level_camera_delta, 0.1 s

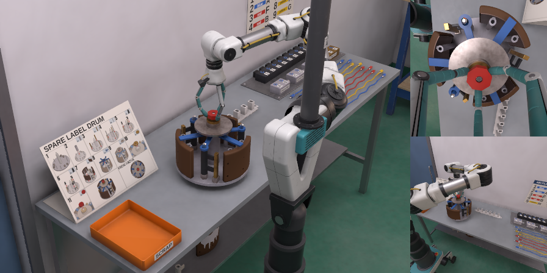R 43 1207 1934, 1 100 -1, -42 1 91, 39, tips 0 -26 199, 24 14 199, -21 12 199. Base. Camera 1463, 0 56 83, 100 -1 0

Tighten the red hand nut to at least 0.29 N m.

R499499498501572499485t500520494i478484492m522488492 B500500500
